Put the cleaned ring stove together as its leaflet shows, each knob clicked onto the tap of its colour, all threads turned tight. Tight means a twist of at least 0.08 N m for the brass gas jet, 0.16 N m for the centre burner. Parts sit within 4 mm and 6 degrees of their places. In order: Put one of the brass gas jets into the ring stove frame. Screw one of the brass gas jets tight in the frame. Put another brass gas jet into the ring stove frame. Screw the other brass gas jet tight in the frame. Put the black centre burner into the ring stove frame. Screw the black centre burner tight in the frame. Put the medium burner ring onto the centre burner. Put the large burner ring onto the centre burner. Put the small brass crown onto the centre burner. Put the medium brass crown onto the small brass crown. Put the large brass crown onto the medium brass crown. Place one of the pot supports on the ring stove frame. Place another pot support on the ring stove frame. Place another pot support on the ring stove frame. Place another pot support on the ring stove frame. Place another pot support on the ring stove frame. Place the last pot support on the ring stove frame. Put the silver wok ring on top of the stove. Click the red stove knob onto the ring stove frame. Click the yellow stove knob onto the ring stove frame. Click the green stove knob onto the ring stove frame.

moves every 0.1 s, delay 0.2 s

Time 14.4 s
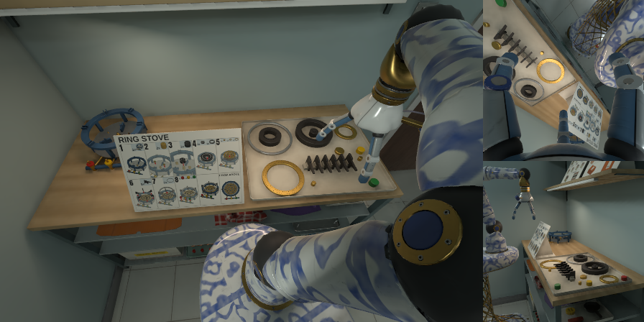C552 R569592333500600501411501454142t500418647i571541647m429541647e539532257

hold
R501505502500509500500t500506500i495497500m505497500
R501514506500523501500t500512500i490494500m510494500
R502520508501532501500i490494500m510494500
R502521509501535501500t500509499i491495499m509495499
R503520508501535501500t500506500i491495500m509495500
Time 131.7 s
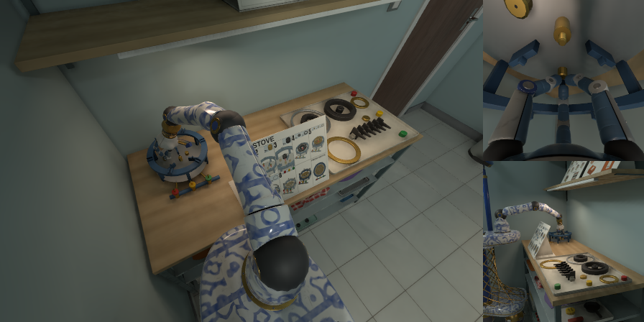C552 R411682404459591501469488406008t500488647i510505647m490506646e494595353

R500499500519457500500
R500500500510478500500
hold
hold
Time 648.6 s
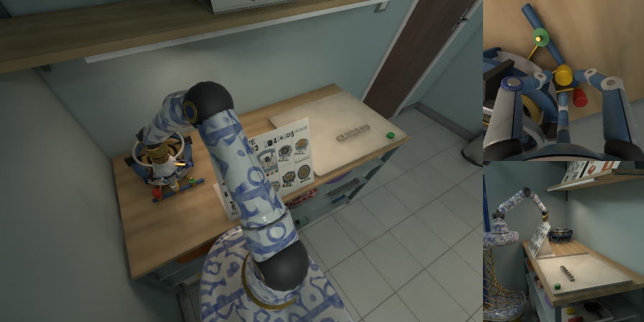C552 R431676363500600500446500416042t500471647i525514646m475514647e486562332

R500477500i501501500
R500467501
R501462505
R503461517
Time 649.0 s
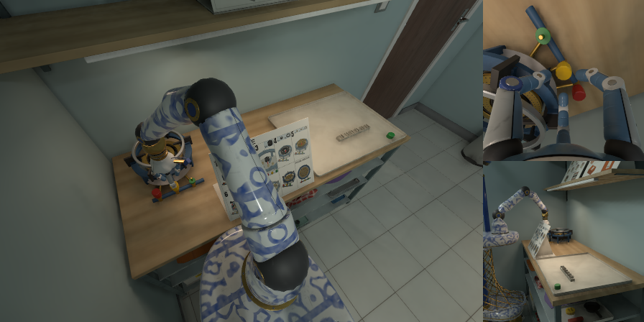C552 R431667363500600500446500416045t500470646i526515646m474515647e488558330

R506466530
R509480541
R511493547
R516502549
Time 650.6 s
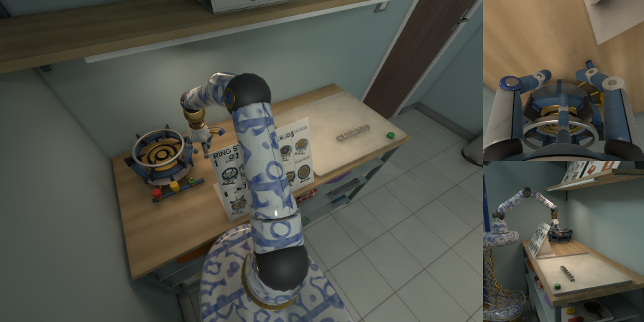C552 R460667395500600500446500416045t500470646i526515646m474515647e505563342

hold
B500498500
B500494500
B500487500
B500479500
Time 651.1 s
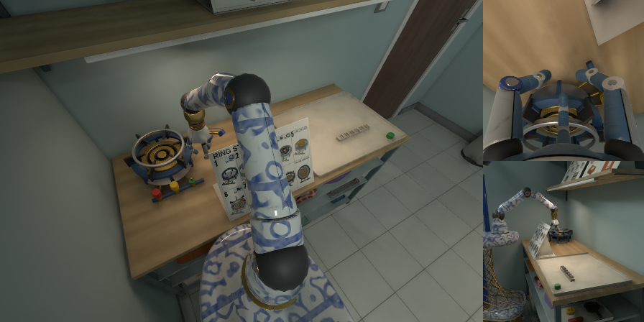C552 R460667395500600500446500416045t500470646i526515646m474515647e505563342

R501500501 B500472500
B500466500
B500460500
B500453500
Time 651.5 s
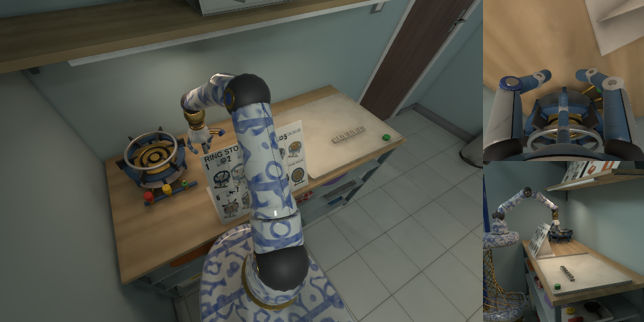C552 R460667396500600500446500416045t500470646i526515646m474515647e505563342

B500449500
B500445500
B500442500
B500438500
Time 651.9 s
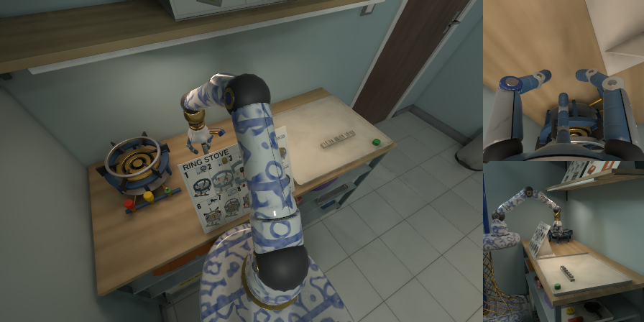C552 R460667396500600500446500416045t500470646i526515646m474515647e505563342

B501437500
B501436500
B500436500
B500436500
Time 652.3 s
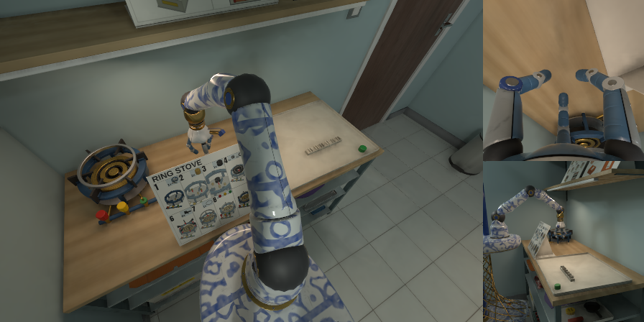C552 R460667396500600500446500416045t500470646i526515646m474515647e505563342

B500438500
B500441500
B500444500
B500448500
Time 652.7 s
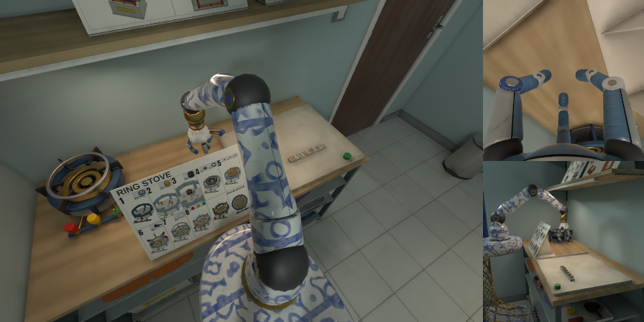C552 R460667395500600500446500416045t500470646i526515646m474515647e505563341

B500453500
B500459500
B500465500
B500472500
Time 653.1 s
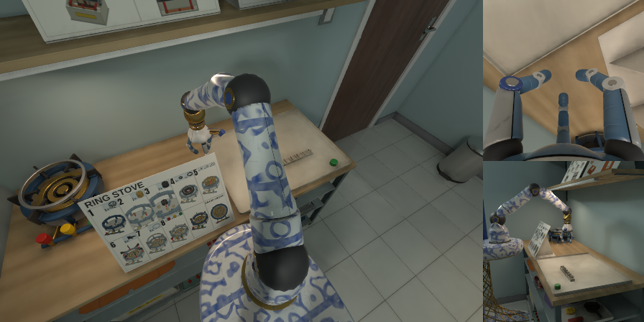C552 R460667395500600500446500416045t500470646i526515646m474515647e504563341

B500478500
B500486500
B500493500
hold
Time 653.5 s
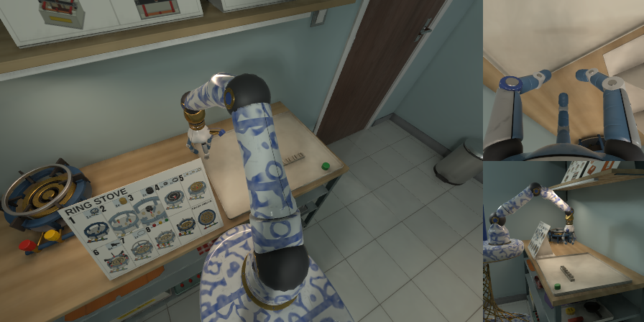C552 R460667395500600500446500416045t500470646i526515646m474515647e504563341

hold
hold
R513501500500502500500
R526502500500505500500
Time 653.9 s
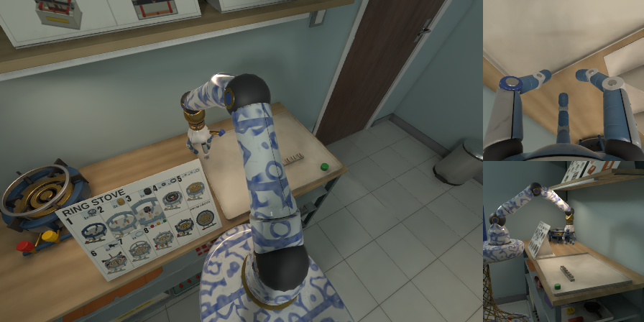C552 R460667395500600500446500416045t500470646i526515646m474515647e505563342

R539503500500507500500
R545503500500508500500
R551503500500509500500
R556504499500509500500
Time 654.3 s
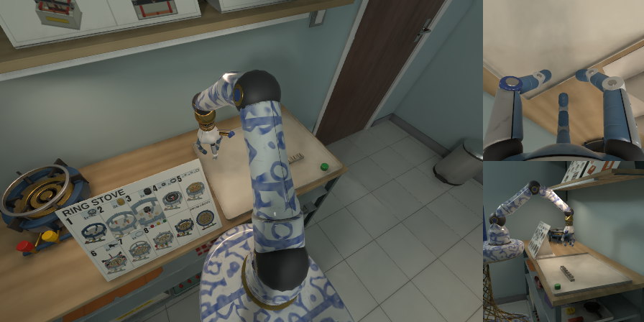C552 R474668396500600500439500421045t500470646i526515646m474515647e512559340

R557505499499510500500
R557505500499510500500
R557504500500510500500
R557504499500510500500
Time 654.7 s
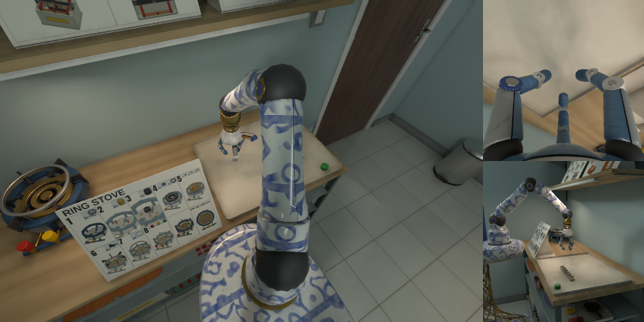C552 R497670396500600500429500430045t500470646i526515646m474515647e523556338

R557504500500510499500
R556505500500510499500
R556505500500510500500
R557505500500510500500
